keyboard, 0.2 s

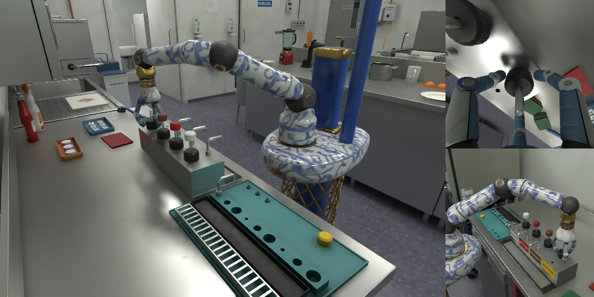R -293 397 1084, 0 100 -1, -84 0 54, 55, tips 0 -35 146, 30 18 147, -31 18 146. Base. Camera 1429, 0 43 90, 100 1 0

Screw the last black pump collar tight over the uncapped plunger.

> q22
